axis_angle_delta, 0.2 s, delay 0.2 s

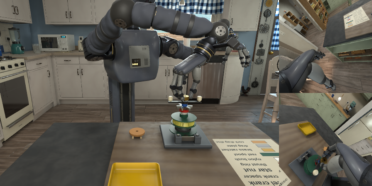R 553 -80 161, -1 0 -100, -25 -97 0, 18, tips 16 30 124, 24 63 126, 6 64 126, -10 40 64, -21 40 58. L 378 425 211, 0 0 -100, -100 0 0, 96, tips 15 12 123, 21 -106 124, 4 -106 125, -13 -107 122, -28 -104 102. Base. Camera 989 -514 344, -83 49 -28, 51 86 0

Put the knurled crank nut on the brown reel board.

right position: -0.2 0.0 0.0; rotation: 0.01 0.00 1.00 52.2; gripper: 0.3; thumb: 0.0 1.6 -0.5; index: -0.2 -0.8 -0.3; middle: 0.0 -1.0 -0.4; ring: 0.0 0.0 -0.4; little: 0.0 0.0 -0.3
left position: -0.1 0.0 0.0; rotation: 0.25 -0.97 -0.02 0.1
base: 0.0 0.0 0.0
